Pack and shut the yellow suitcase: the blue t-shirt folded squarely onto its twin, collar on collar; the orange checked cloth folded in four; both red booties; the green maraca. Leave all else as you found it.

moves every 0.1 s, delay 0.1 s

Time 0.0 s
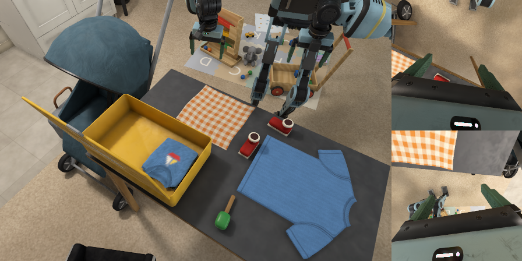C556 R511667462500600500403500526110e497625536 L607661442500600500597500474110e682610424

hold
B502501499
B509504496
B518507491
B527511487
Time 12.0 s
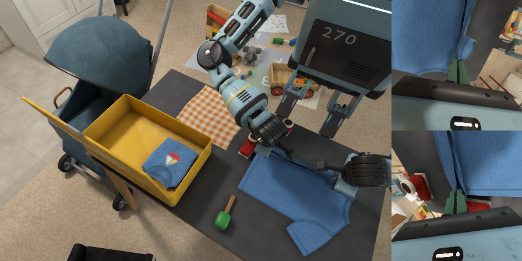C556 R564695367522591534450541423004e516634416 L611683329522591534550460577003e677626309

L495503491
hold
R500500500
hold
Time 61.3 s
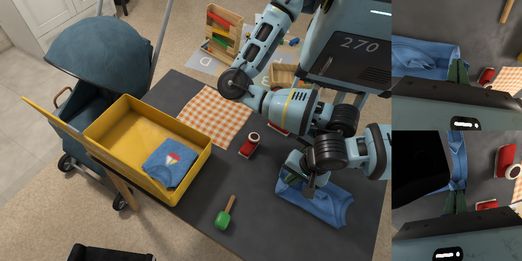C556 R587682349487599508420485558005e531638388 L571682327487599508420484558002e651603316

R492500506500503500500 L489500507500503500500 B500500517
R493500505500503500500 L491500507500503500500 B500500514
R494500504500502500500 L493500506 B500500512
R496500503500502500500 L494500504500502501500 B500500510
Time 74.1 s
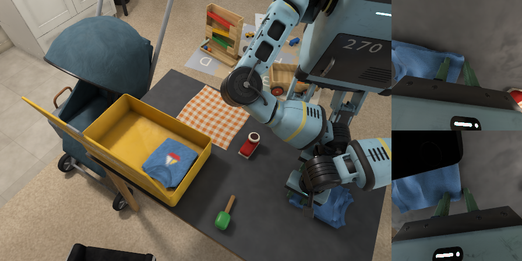C556 R596699340497600496417500556033e529619367 L581700319503600504417500556032e650614327

hold
hold
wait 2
R500504500 L501503499
R501503500501500501496 L501503499500500500496
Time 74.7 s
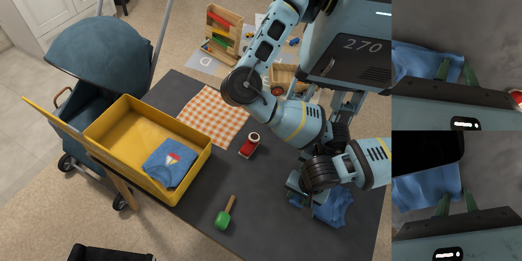C556 R596700340498600495417501556033e529620368 L581700320503600504417500556032e649614327

R501503499 L502503499
R501503499500500500496 L502502499501500501495
R501503500500500500494 L502503498
R501504500501500501493 L501503499500500501493
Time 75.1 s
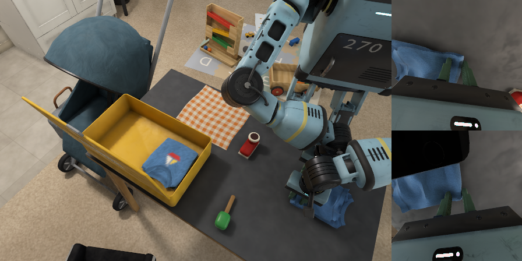C556 R597699339498600495417501556025e530620367 L581700319503600504417501556025e650614327

L501503499500500500500
R500504500501500500497 L502503499500500500496
R500504500 L502503499
R500504500501500500495 L502503498500500501496
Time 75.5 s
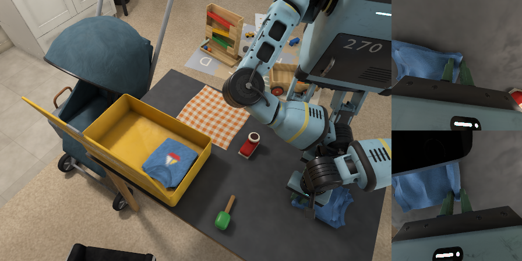C556 R597699339497600495417501556016e530620367 L582700319503600504417500556016e650614326

R501504500 L502503498
R501504499500500501493 L502503498501500500493
R501504500500500501493 L502503498501500500494
R500504500 L501503499500500500500
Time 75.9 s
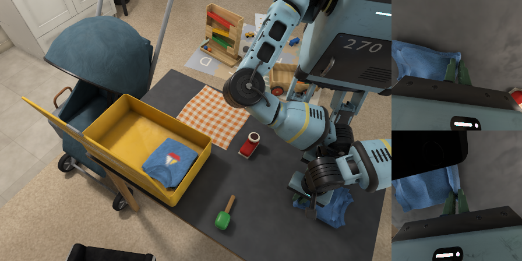C556 R598699338497600495417500556007e531620366 L582699318503600504417500556008e651614326

hold
hold
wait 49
R501499499 L502499498
R502495499500501500500 L503494497
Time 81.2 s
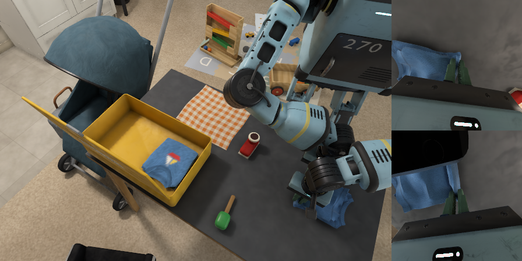C556 R598699338497600495417500556007e531620366 L582699318503600504417500556008e651614326

R503492498 L503491497
R503490498 L503489498
R503489499 L503488498500500499500
R503488498 L502488498
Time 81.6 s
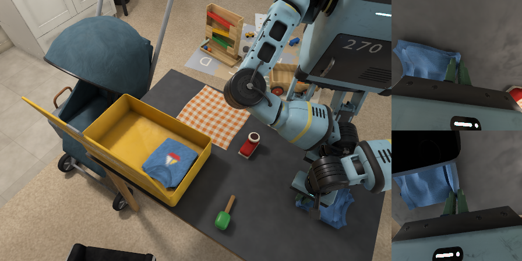C556 R599696338497600495417500556007e531619365 L584696317503600504417500556008e653612323

R503487498 L502488499
R502487498500500501500e501491495 L503487498501500500500
R502487498e501491494 L503487498
R503486498e501492495 L503486497
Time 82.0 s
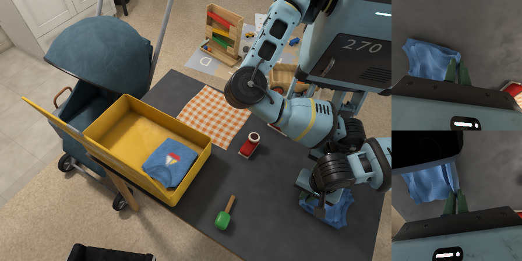C556 R600690337496600495417500556007e531616364 L585690317503600505417500556008e655608321

R503485498500500500500 L502485498501500499500
R503483497499500500500 L502483497
R503483497 L504484498
R504482497 L504482496e505486493
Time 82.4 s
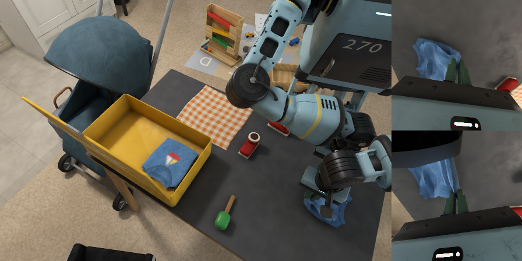C556 R601684336496600494417500556007e531613362 L586684315504600506417500556008e657605319

R504481497500500501500 L504480496501499500500
R504479496499499501500 L504479496501499499500
R504478496 L505478496
R504478496499499501500 L504477496501500499500
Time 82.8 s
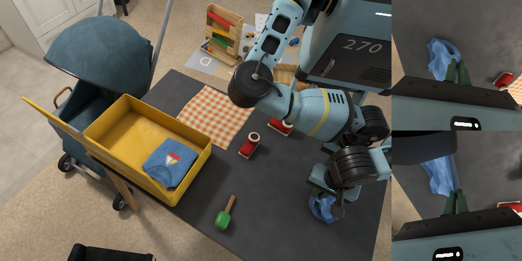C556 R603675334495600493417500556007e532609360 L588675314505600506417500555008e659599316

R504478496e503485493 L504477495501499499500
R503478496 L504478495501499500500
R502479497500499500500 L503479496501499500500
R501480497499498500500 L502481497501499499500
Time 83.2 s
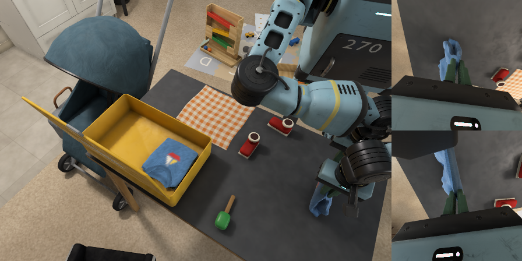C556 R604665332494600492417500555007e533603357 L589665312505600507416500554008e662593313

R499482497499498501500 L501482497501498499500
R499485498500498501500 L500485497501498500500
R500492499 L500492498
R500497499500499500500 L500497499
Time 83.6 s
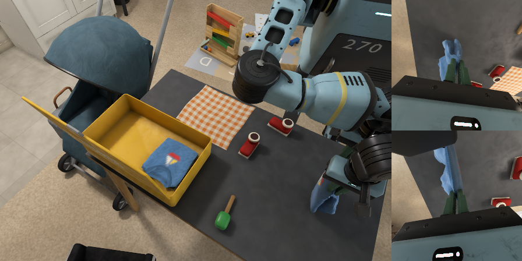C556 R604657331494599491415499553007e533599356 L590657310506599509415500553008e663589313

hold
hold
hold
hold
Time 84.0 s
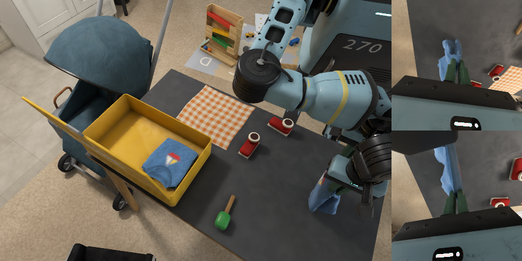C556 R604656331494599491415499552007e533599356 L590656310506599509415500552008e663589312

hold
hold
hold
hold
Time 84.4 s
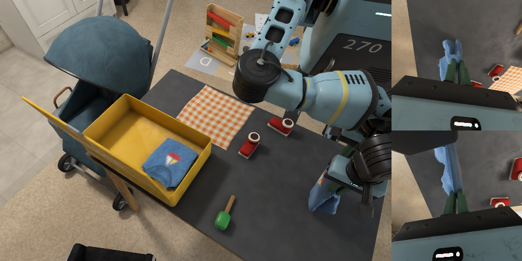C556 R604656331494599491415499552007e533599356 L590656310506599509415500552008e663589312

hold
hold
hold
hold
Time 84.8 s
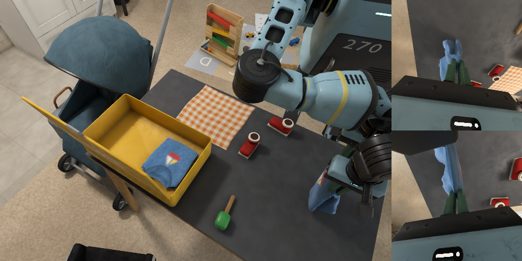C556 R604656331494599491415499552007e533599356 L590656310506599509415500552008e663589313

hold
hold
hold
hold
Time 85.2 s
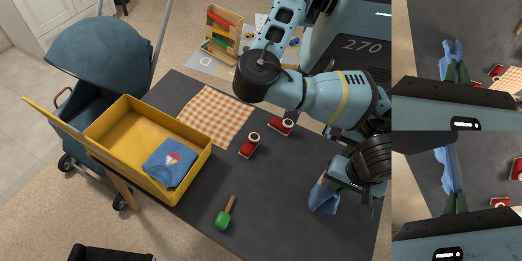C556 R604656331494599491415499552007e533599356 L590656310506599509415500552008e663589313

hold
hold
hold
R497494500500497501500 L500494498500497500500
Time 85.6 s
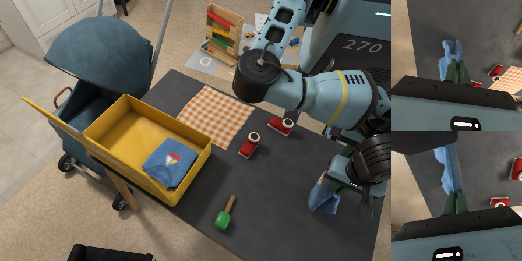C556 R604656331494599491415499552007e533599356 L590656310506599509415500552008e663589313

R494488500500494501500 L499488496501493501500
R491486499501491501500 L498486495501491501500
R489488499501488502500 L499487495501489501500
R487488499501486503500 L499487495502487502500
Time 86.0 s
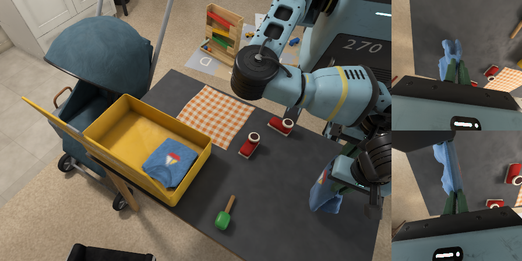C556 R602652331493599491411498545007e531596357 L590652309504599510411499545008e664587312

R486488500501485503500 L499488495502485503500
R485488499501483503500 L498489494501484504500
R484489499501482504500e489485506 L498489495501483504500
R482489498500482504500 L498489495501482504500
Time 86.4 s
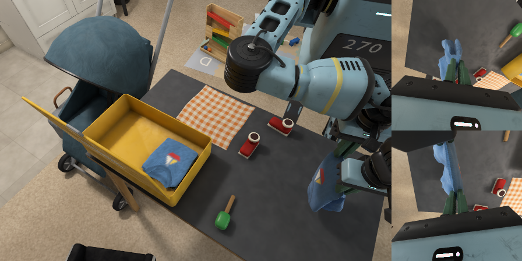C556 R596647331492599491403494523006e527591359 L589647306497599513403494525008e667586311

R482490498500481504500 L499490496501482504500
R482491498500481504500 L499492497500482504500
R482491497500482504500 L499491497500482504500
R483492496500482504500 L498491498500483504500
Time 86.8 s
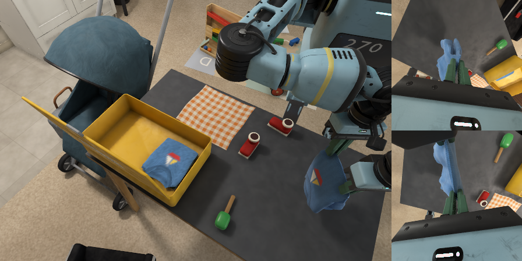C556 R588643330489599488401488495006e522586362 L588643305488599512401488498008e671584309

R483493496500483504500 L498492499500483503500
R484493496499484504500 L497493500499484503500
R485493496499485503500 L497493499499485503500
R486494496499485503500 L498494500499486503500
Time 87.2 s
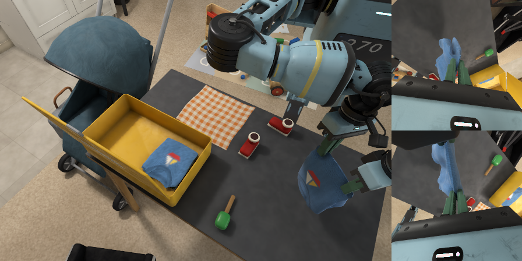C556 R581639328487598484406482470006e517583366 L587639304480598507405483473007e675582308

R486494496499486503500 L498494501499487503500
R486494495499486503500 L497494501498487503500
R486494495499486503500 L497494501498487502500
R487495496498487502500 L496495502498487502500
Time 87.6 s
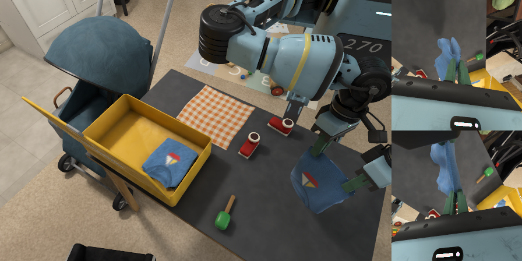C556 R574637326487597480416478450006e512581371 L586637304475597500414478454007e677580308

R487495496498487502500e490493512 L496495502498487503500
R487495495498487503500 L496496502498487502500
R488495495498487503500 L497496502498487502500
R488496495499488502500 L496496503498488502500e496491501
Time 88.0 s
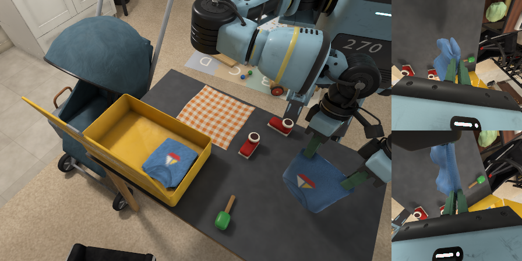C556 R569635324488596474429474435006e508578376 L585635305473596492425474439007e677578308

R488497495499488502500 L495496503498489502500
R488497495498488502500 L495496504498489501500
R489496496498489502500 L495496503498489501500
R490497496498489501500 L495498503498489501500
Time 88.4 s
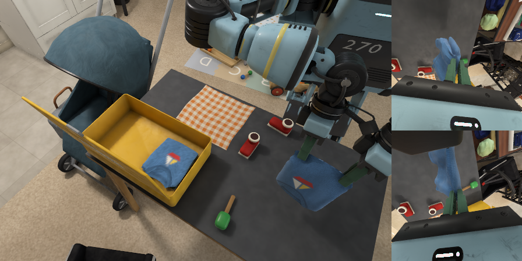C556 R563633322490595470443470424006e505578381 L583633307472595484438470428007e675575309

R490498495498489501500 L496498503497489501500
R491498496498490502500 L495497504497490501500
R491498496498491502490 L495497504498490501500
R492498496498490501500 L495498504498491501500e490502503
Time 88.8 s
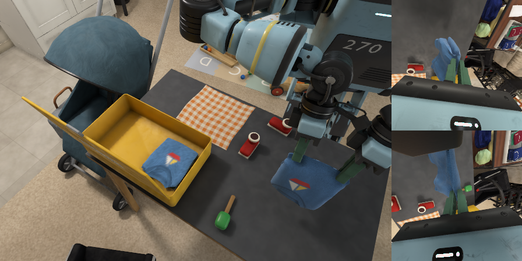C556 R559632321493594466456467417006e502578386 L581632308474594476451466420007e671573310

R492498496498491501500 L494499504498492500500e490531501
R492499496498491501500 L493500505498493500500e488557503
R493500496498492501500 L497502503498492500500e487562507
R496498497 L500499499499494500500e492538507
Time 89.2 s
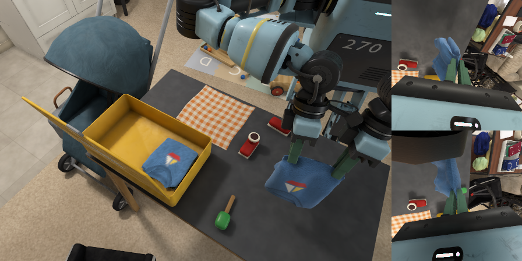C556 R555631319496593463469463412005e499578390 L578631310476593471461463415007e667585311

hold
R500499500 L500500500499499500500
L500501500
hold
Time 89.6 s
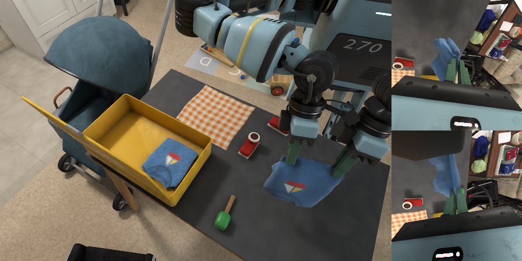C556 R554631318497592461472462412005e499578391 L578631310478592468466462414007e664595313

hold
hold
hold
R500500500500499500500
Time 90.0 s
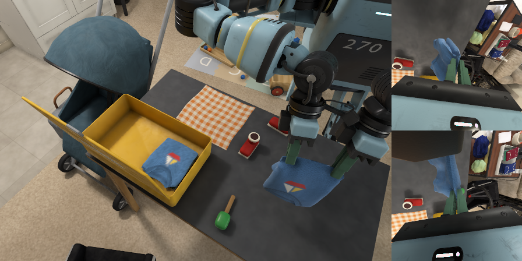C556 R554631318497592461472462412005e499578391 L578631310478592468466462414007e664595313

hold
hold
hold
hold
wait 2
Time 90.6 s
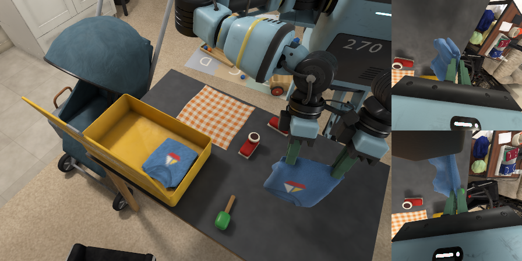C556 R554631318498592461473462412005e499578392 L578631310478592468466462414007e664595313

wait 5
B500498499
B499495497
B499490495
B499486493
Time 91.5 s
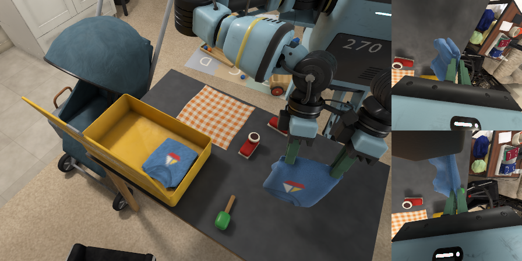C556 R553631319497592461472462412005e498578392 L577631310478592468466462414007e663595313

B498482491
B497478489
B497474487
R499500501 B497471485
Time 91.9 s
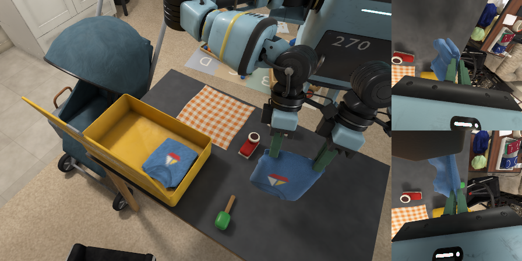C556 R544631324496592462470462412005e490578399 L567631315477592469464462415007e653595315

B496469483
B496467482
B496465482
B496463481
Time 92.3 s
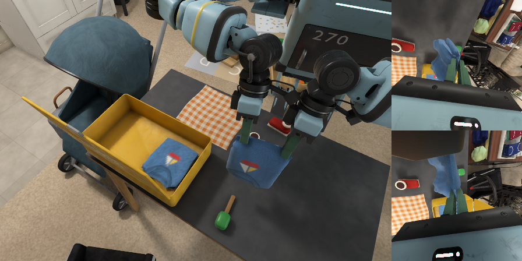C556 R527631335495592462466462414005e477578412 L550631324476592470460462417007e636595320

B496462481
B495462480
B495463480
B496464481
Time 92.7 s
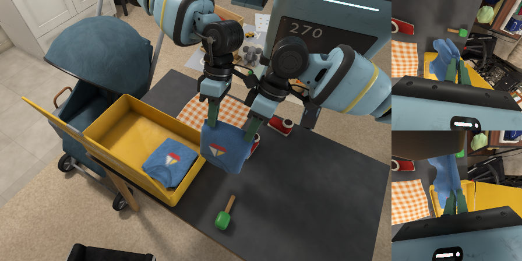C556 R507631348492592462461462416005e462578428 L529631337474592471455462419007e615595327

B496465482
B496466483
B496468484
B497472485
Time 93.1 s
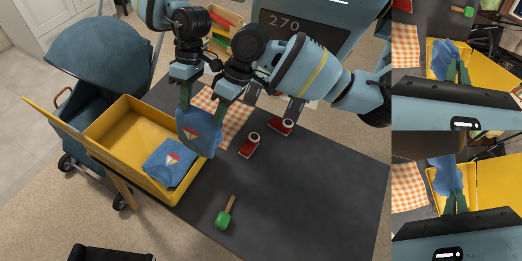C556 R489631362490592463456462418005e449578445 L510631349472592473450462422007e596595335

L501500500 B497475487
B498478489
B498482491
B498486492
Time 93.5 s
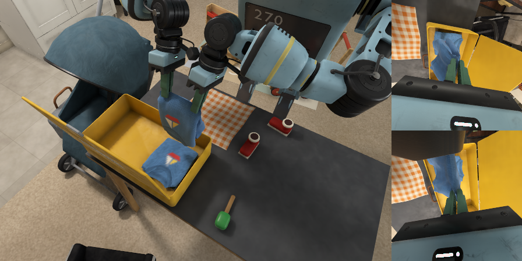C556 R476631373489592463453462420005e440578457 L497631359471592474447462424007e582595342

B499490494
B500495497
hold
hold
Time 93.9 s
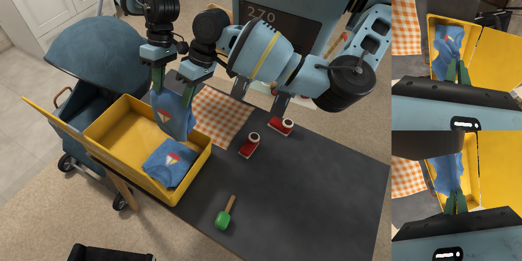C556 R471631378488592463452462421005e436578462 L492631364471592474446462425007e577595345

hold
hold
hold
hold
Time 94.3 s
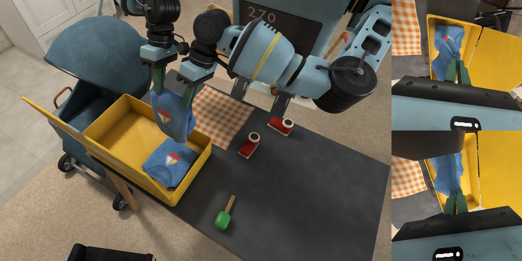C556 R472631377488592463452462421005e436578462 L492631363471592475446462425007e577595344

hold
hold
hold
hold
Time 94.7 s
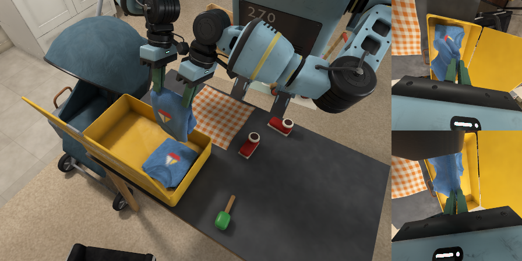C556 R471631377488592463452462421005e436578462 L492631363471592475446462425007e577595344

hold
hold
hold
hold
